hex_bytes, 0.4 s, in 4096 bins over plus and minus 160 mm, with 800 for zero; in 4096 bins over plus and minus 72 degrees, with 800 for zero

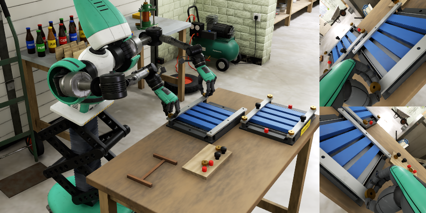R 45 877 1648, 0 100 1, 86 0 -51, 17, tips 15 31 124, 23 64 125, 6 63 124, -10 41 56, -22 42 51. L 224 877 1870, 0 100 1, -63 -1 77, 17, tips 17 -32 123, 24 -63 125, 6 -63 125, -10 -43 56, -22 -41 51. Base. Camera 940, 0 45 89, 100 0 0

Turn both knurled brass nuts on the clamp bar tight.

8048068087FC809CC3F988008008008008008008008008008008008008008008007F88038038007F4CCCFBA800800800800800800800800800800800800800800800800800800
